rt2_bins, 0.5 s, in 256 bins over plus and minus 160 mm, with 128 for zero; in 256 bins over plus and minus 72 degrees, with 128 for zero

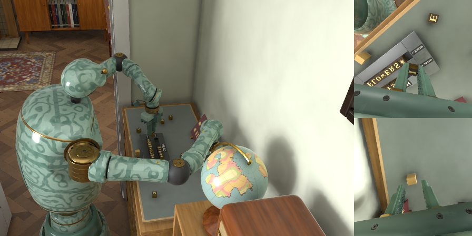R 599 -152 914, 0 0 -100, -100 -9 0, 35. L 434 148 925, -1 0 -100, 84 55 -1, 19. Base. Camera 58 -1117 1941, 30 76 -58, 94 -33 5

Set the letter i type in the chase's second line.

0 128 128 128 128 128 128 174 141 84 125 128 128 65 237 128 128 128
